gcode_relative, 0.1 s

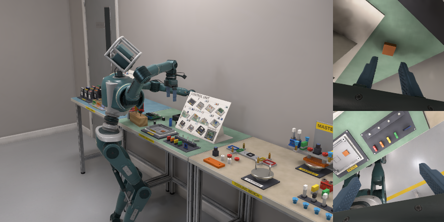R 301 -288 329, 0 0 -100, 0 -100 0, 110. L 687 67 49, 32 -34 -88, 72 69 0, 40. Base. Camera -421 -2356 880, 30 91 -28, 95 -32 0

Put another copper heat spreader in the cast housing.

T2 G91 G1 X-1.1 Y-0.5 Z-7.9
